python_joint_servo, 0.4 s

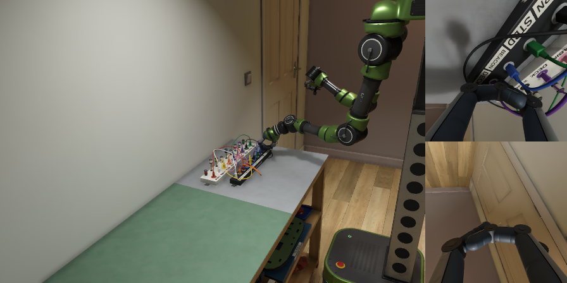R joints 15 7 113 -56 -102 -37, 534 -503 1063, 55 -65 -52, 83 48 28, 0, tips 0 -18 146, 12 -22 97, -12 20 146. L joints -23 7 82 -50 -44 -95, 630 53 843, 47 -17 -87, 79 53 32, 0, tips 0 9 147, 12 21 97, -12 -11 144. Torso joints 684. Base. Camera -48 1650 1624, 50 -78 -39, -86 -51 -7
right.servo_j([0.258, 0.129, 1.975, -0.972, -1.778, -0.652])
right.gripper.move(0.000)
right.move_thumb(0.000, -0.018, 0.146)
right.move_index(0.012, -0.022, 0.097)
right.move_middle(-0.012, 0.020, 0.146)
left.servo_j([-0.405, 0.114, 1.438, -0.878, -0.765, -1.653])
left.gripper.move(0.000)
left.move_thumb(0.000, 0.009, 0.147)
left.move_index(0.012, 0.021, 0.097)
left.move_middle(-0.012, -0.011, 0.144)
torso.move(0.684)
base.move(0.000, 0.000, 0.000)

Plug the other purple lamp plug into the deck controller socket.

right.servo_j([0.259, 0.125, 1.981, -0.972, -1.779, -0.653])
right.move_index(0.012, -0.021, 0.097)
right.move_middle(-0.012, 0.020, 0.147)
left.servo_j([-0.405, 0.112, 1.450, -0.873, -0.774, -1.664])
left.move_thumb(0.000, 0.016, 0.146)
left.move_index(0.012, 0.021, 0.098)
left.move_middle(-0.012, -0.016, 0.143)
